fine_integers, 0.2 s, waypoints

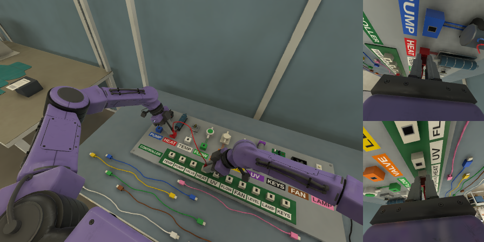R 462 80 53, -1 50 -87, -100 -1 1, 15. L 568 319 52, 0 -50 -86, 100 1 0, 15. Base. Camera 123 37 690, 61 30 -73, 45 -89 0
46196,7965,5275,-19437,19195,5287,1479,56787,31881,5240,19128,19374,-5190,1480,0,0,0

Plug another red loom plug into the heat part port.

46247,7891,5657,-19412,19132,5209,0,56789,31895,5613,19120,19370,-5116,0,3,0,3
